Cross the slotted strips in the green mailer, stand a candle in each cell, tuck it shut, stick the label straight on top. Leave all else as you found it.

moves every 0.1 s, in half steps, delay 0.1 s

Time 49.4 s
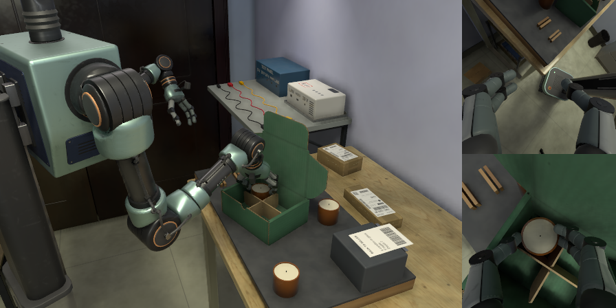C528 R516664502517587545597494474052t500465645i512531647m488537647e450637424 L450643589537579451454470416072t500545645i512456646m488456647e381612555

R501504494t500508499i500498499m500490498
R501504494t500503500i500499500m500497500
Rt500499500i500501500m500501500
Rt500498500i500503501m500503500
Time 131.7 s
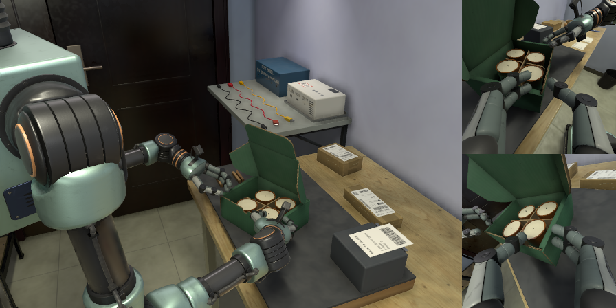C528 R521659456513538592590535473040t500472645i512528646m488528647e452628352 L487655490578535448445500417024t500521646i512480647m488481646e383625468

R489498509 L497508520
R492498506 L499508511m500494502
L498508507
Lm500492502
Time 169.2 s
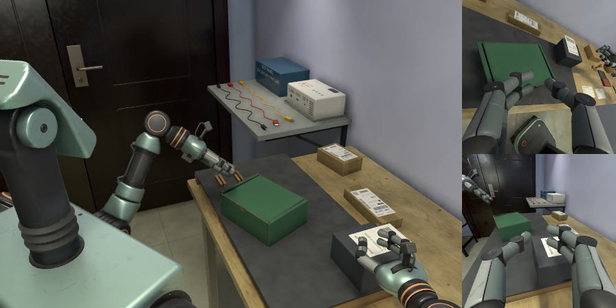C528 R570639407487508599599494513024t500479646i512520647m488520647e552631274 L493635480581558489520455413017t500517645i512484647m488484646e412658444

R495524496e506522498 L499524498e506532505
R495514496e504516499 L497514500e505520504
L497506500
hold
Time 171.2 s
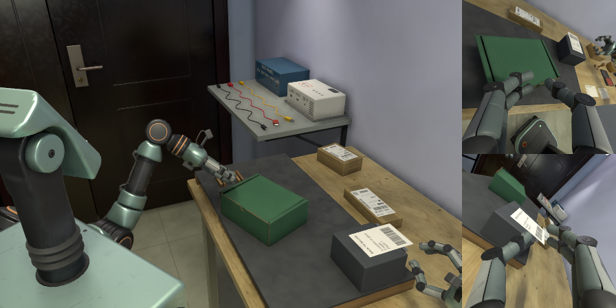C528 R599648404466512593553420530024t500479646i512520647m488520647e555655303 L493640480581558489520455413017t500517645i512484647m488484646e413665444

R535516519510482447500
R524520532511484449500
R517524538509484450500
R510524545509486453500
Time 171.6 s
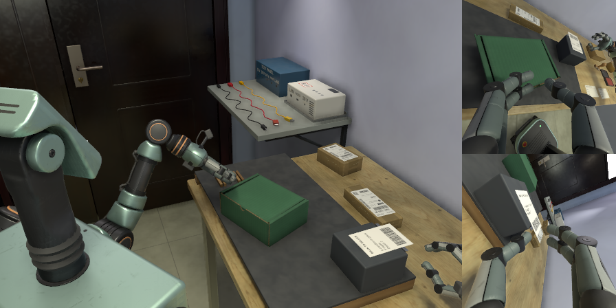C528 R604652408460517590522406527024t500479646i512520647m488520647e557653317 L493640480581558489521455413017t500517645i512484647m488484646e413665444

R505524549509488455500
R498522547506492465500
R493516540504494476500
R489512531503498488500
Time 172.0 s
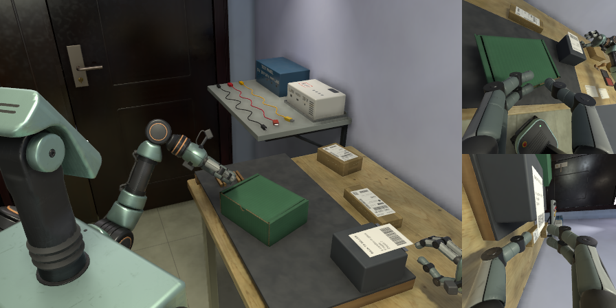C528 R605657418458523588493403523024t500479646i512520647m488520647e558649330 L493640480581558489520455413017t500517645i512484647m488484646e413665444

R488508524
R489506516
R492500509
R494498505
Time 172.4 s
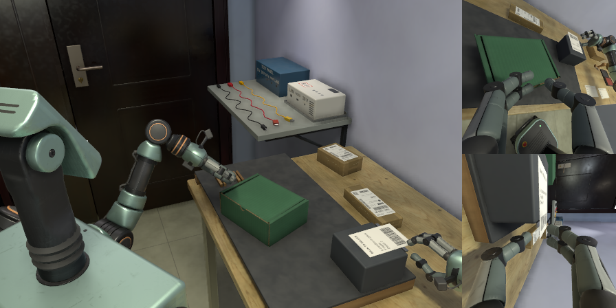C528 R604659423458524588490403522024t500479646i512520647m488520647e557649334 L493640480581558489520455413017t500517645i512484647m488484646e412665444

R496498501
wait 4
R496496498
hold
hold
hold
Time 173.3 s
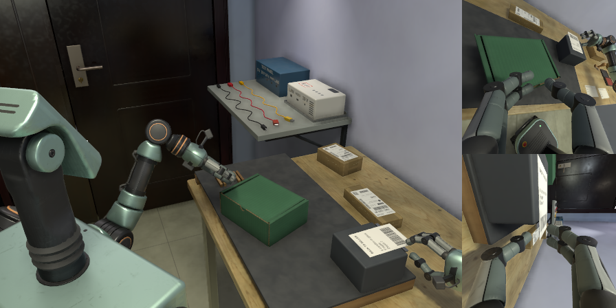C528 R603659423459524588490403522024t500479646i512520647m488520647e557650335 L493640480581558489520455413017t500517645i512484647m488484646e412665444

R494498502
R493498508t500505500i500495500m500495500
R489498516499500498500t500505498i500496499m500497499
R487498520t500504500i500496500m500496500
R486498524t500505498i500496499m500497499
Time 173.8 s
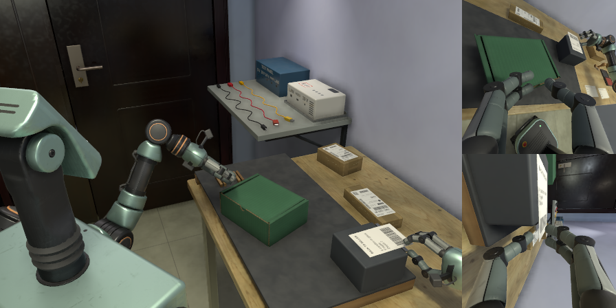C528 R602659425459525588489403522017t500483645i512517647m488517647e557650336 L493640480581558489520455413017t500517645i512484647m488484646e412665444

R486498521t500508497i500493498m500494498
R489498516t500499500i500499500m500499500
R492498509t500497501
R495498504
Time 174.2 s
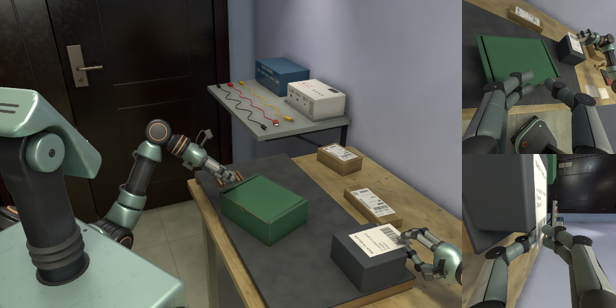C528 R600660429459525588489403522009t500487644i512513646m488513646e555650338 L493640480581558489520455413017t500517645i512484647m488484646e413665444

hold
hold
Rt500504500i500496500m500496500
Ri500495500
Rt500505500i500495500m500495500
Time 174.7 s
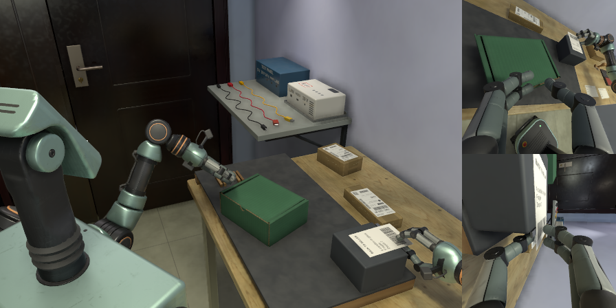C528 R600660430459525588489403522011t500485645i512514647m488513647e555650339 L493640480581558489520455413017t500517645i512484647m488484646e412665444

Rt500504500i500495500m500495500
Rt500504500i500495500m500495500
Rt500504500i500495500m500495500
Rt500504500i500495500m500496500
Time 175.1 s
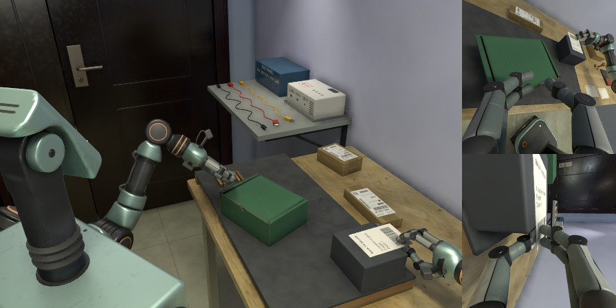C528 R600660430459525588489403522000t500490645i512508647m488508647e555650339 L493640480581558489520455413017t500517645i512484647m488484646e412665444

Rt500502499i500497499m500498499
Rt500506497i500494497m500495498
Rt500511494i500490495m500492496
Rt500512494i500490495m500491496
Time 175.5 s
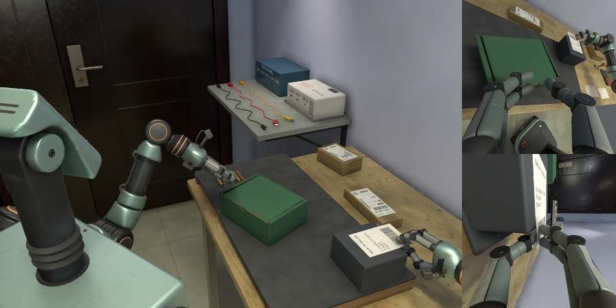C528 R600660430459525588489403522000t500492645i512507647m488506647e555650339 L493640480581558489520455413017t500517645i512484647m488484646e412665444

Rt500512494i500489495m500490495
R498494497m500491496
R499490498
R498482497t500511495
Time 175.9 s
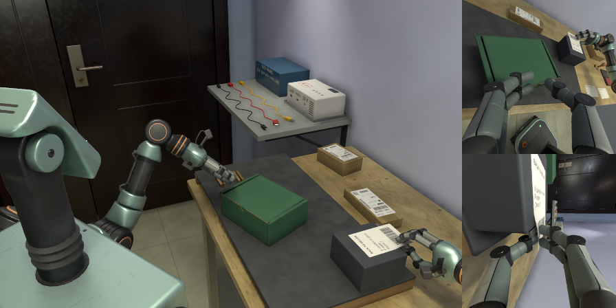C528 R600659430459525588489403522000t500493644i512506647m488506646e555650339 L493640480581558489520455413017t500517645i512484647m488484646e412665444

R498474497
R498468497
R498468497m500491496
R495460496
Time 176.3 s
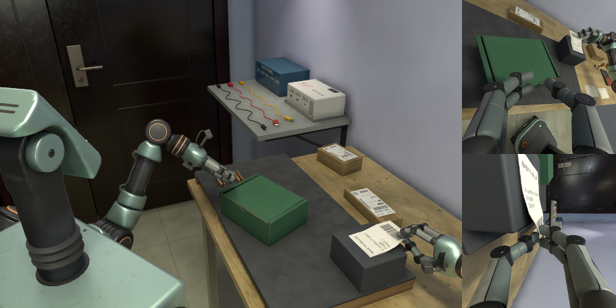C528 R600655430459525588489403522000t500493644i512506647m488506646e556650338 L493640480581558489520455413017t500517645i512484647m488484646e412665444

R492454496
R489444496
R485440497 Lt500497501i500505500m500503501
R474446505502498499500 Lt500496501m500504501
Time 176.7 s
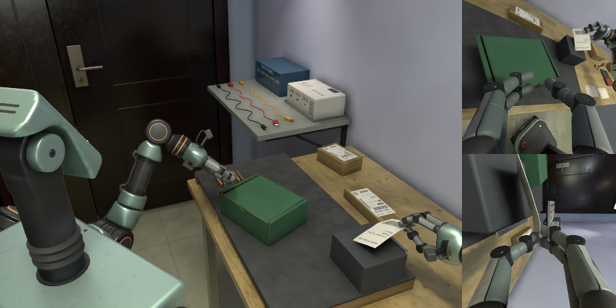C528 R599645429459525588489403522000t500493644i512506647m488506646e557649337 L493640480581558489520455413017t500517645i512484647m488484646e413665444

R462454517503494498500 Lt500496500i500506500m500505500
R444468536505492494500 Lt500494500i500506500m500506500
R428478551504490489500 L494500499t500494500i500506500m500506500
R420488557504490489500 Li500506500m500506500
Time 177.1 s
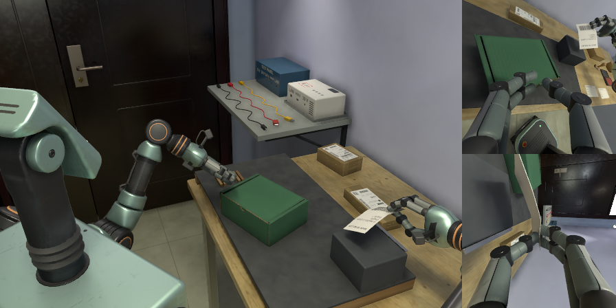C528 R588637436456525586484403519000t500493644i512506647m488506646e555651340 L493640480581558489520455413004t500511646i512491647m488490647e412665444

R418488558506488488500 Lt500494500i500505500m500506500
R418490558506488488500 Lt500496499i500503499m500503499
R418490558505488486500 L496498498t500492496i500506497m500506497
R417490559505488486500 L496498498500498500500t500491496i500508497m500507497
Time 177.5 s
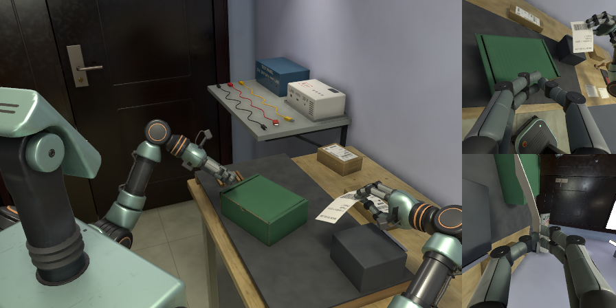C528 R572635448451526583475404514000t500493644i512506647m488506646e548654349 L493640480581558489520455413000t500506645i512496646m488495646e412665444

R417490559505488486500 L496498498t500490495i500509496m500508496
R418490558504490489500 L496498498t500496499i500503499m500503499
R420488560504490489500 Lt500499500i500501500m500501500
R418488561505488486500 L496498498
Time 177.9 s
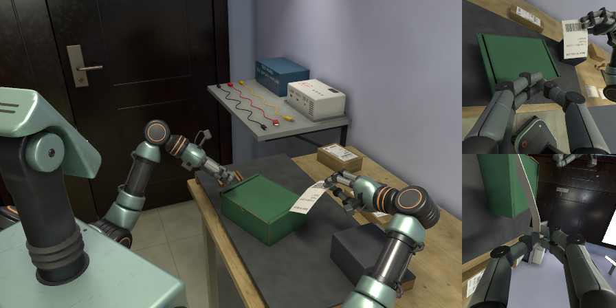C528 R555634460447527580466407509000t500493644i512506647m488506646e540655361 L492640480581558490521455413000t500505645i512497646m488496646e412666444

R420490557505488486500
R420492557506490488500 L496498498
R418490558506490488500
R420490557506490488500 L498498497502500499500
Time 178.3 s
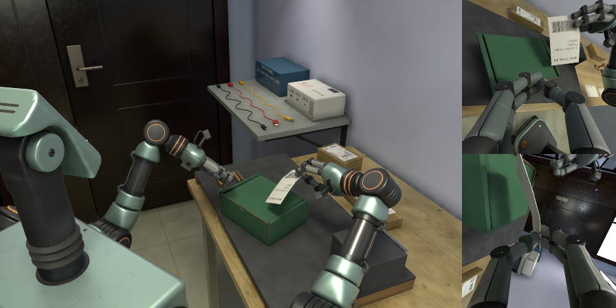C528 R541632471443529577458409503000t500493644i512506647m488506646e533654369 L492640480581558490521455413000t500505645i512496647m488496646e411666444

R428490551504490489500
R442492540503492490500 L498498497
R462494527502494493500
R483496511
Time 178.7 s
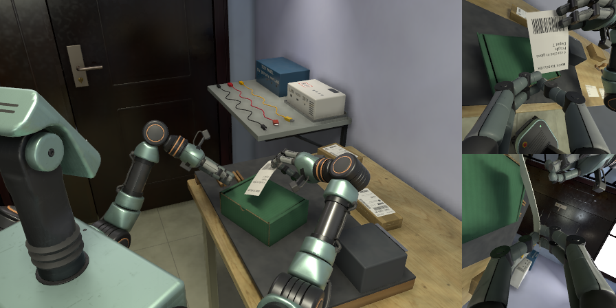C528 R527631481441532574451413498000t500493644i512506647m488506646e524650378 L491640480581557490521456413000t500505645i512496647m488496646e411666444

hold
hold
hold
hold
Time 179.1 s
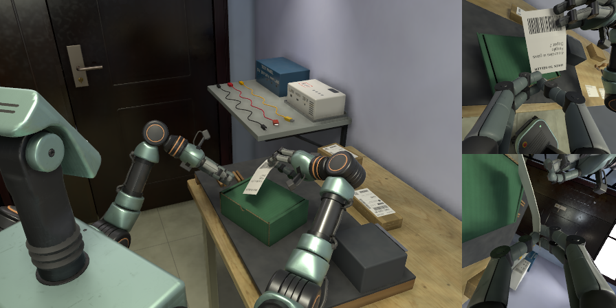C528 R526631482440531574451413497000t500493644i512506647m488506646e522649379 L491640480581557490521456413000t500505645i512496647m488496646e411666444

hold
R502498496
hold
hold
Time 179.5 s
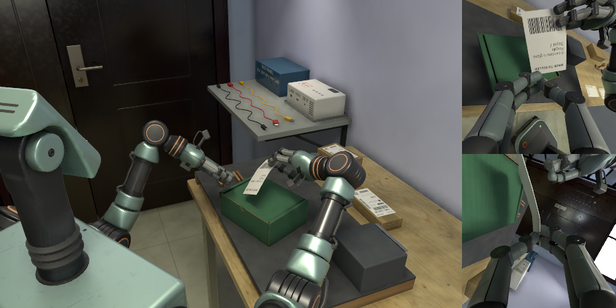C528 R526631482440531574451413497000t500493644i512506647m488506646e523649379 L491640480581557490521456413000t500505645i512496647m488496646e411666444

hold
L499498496
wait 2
L500496497
hold
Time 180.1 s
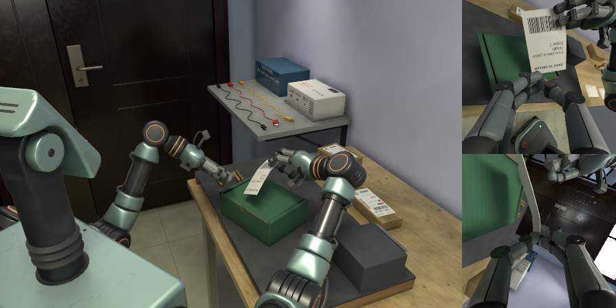C528 R526631482440531574451413497000t500493644i512506647m488506646e523649379 L491640479581557490521456413000t500505645i512496647m488496646e411666444

hold
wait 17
R496504498502500499500
R492508499504498499500
R487514503507498499500
